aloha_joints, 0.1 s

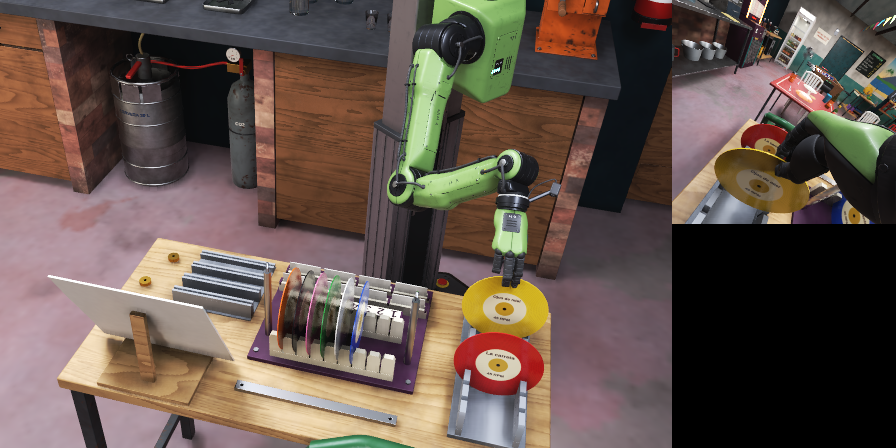R joints 21 32 113 -103 51, 527 -393 1008, 12 -6 -99, 60 -79 12, 0, tips 15 42 124, 24 54 126, 6 54 125, -10 40 64. Torso joints 742. Base. Camera 1116 -1383 1956, -60 53 -60, 64 77 4
[0.360, 0.563, 1.968, -1.798, 0.886, 0.00, 0.015, 0.042, 0.124, 0.024, 0.054, 0.126, 0.006, 0.054, 0.125, -0.010, 0.040, 0.064, 0.742, 0.000, 0.000, 0.000]

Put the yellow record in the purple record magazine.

[0.334, 0.612, 2.067, -1.771, 0.927, 0.00, 0.017, 0.059, 0.117, 0.022, 0.046, 0.122, 0.005, 0.047, 0.121, -0.010, 0.040, 0.061, 0.742, 0.000, 0.000, 0.000]
